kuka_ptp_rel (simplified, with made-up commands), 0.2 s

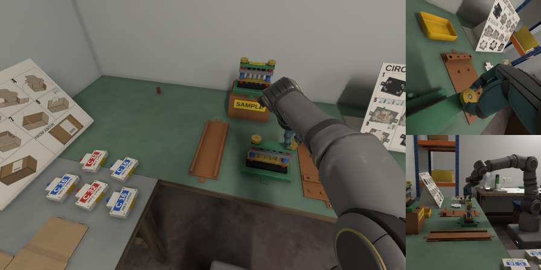R joints -19 3 -4 98 -37 73 87, 469 12 932, 0 1 -100, 47 -88 -1, 11, tips 7 23 104, 14 55 105, 5 38 52. Torso joints 368. Base. Camera 21 178 1345, 71 17 -69, 23 -97 0

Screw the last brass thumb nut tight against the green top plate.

PTP_REL {A1 0.02, A2 1.06, A3 -0.05, A4 -1.35, A5 0.39, A6 1.52, A7 0.90}
GRIP(0.0)
SET_thumb({thumb_x 1.2, thumb_y 0.4, thumb_z -0.6})
